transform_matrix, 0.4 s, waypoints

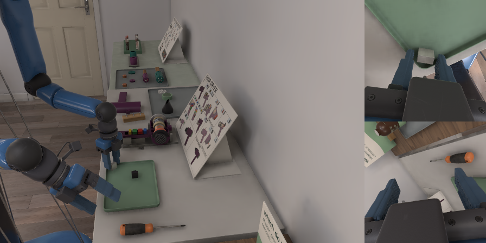R 486 -328 214, 68 13 -72, -73 21 -65, 94. L 396 80 32, 0 0 -100, -53 -85 0, 38. Base. Camera 711 -944 802, -3 87 -49, 100 4 1
right matrix: -0.064 -0.730 0.681 0.486 -0.970 0.206 0.129 -0.328 -0.235 -0.652 -0.721 0.214; gripper: 0.094
left matrix: 0.850 -0.526 -0.002 0.396 -0.526 -0.850 -0.001 0.080 -0.001 0.001 -1.000 0.032; gripper: 0.038
base: 0.000 0.000 0.000

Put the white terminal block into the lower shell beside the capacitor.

left gripper: 0.000
